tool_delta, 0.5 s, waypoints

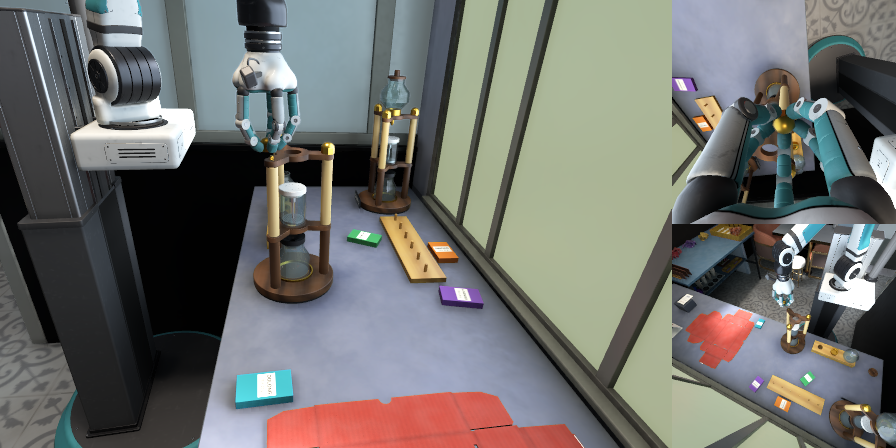R -116 173 687, 0 100 0, -53 0 85, 22, tips 0 -19 146, 18 -6 146, 11 15 147, -11 16 146, -18 -5 147. Base. Camera 531, 2 43 90, 100 -4 0

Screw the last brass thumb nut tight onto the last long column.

R481527508499500477485t500511494i486504493m490486491r507488492l516505491 B500500500
